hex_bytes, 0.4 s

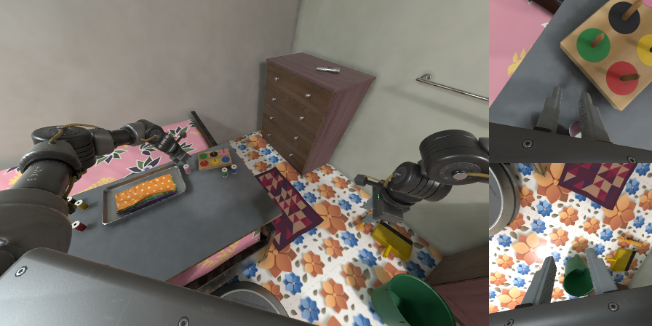R 401 501 244, 5 99 11, 40 -12 91, 40. L -289 628 602, 27 91 32, 77 0 -64, 23. Base. Head 12 47. Camera 1399, 0 73 68, 100 0 0

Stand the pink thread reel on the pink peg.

800800800800800800A3B82D8356B7800800800B02800800800800800
